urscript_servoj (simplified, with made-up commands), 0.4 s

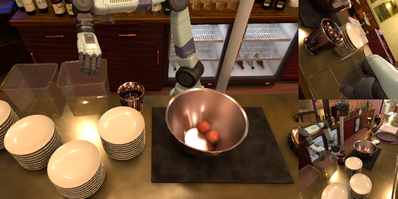R joints 34 17 57 74 32 84 -99, 451 217 130, 21 25 -94, -42 90 14, 0, tips 20 43 123, 21 56 126, 5 51 125, -12 47 119, -27 51 109. Camera 265 883 675, -2 -68 -73, -100 6 -2
servoj([0.5933, 0.3028, 1.0014, 1.2917, 0.5541, 1.4612, -1.7337])
rq_move(255)
set_thumb([0.020, 0.043, 0.123])
set_index([0.021, 0.056, 0.126])
set_middle([0.005, 0.051, 0.125])
set_ring([-0.012, 0.047, 0.119])
set_little([-0.027, 0.051, 0.109])

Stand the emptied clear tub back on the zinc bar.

servoj([0.6000, 0.3005, 1.0012, 1.3142, 0.5581, 1.4471, -1.7491])
rq_move(229)
set_thumb([0.019, 0.034, 0.123])
set_index([0.021, 0.064, 0.125])
set_middle([0.004, 0.061, 0.125])
set_ring([-0.012, 0.060, 0.121])
set_little([-0.028, 0.063, 0.109])
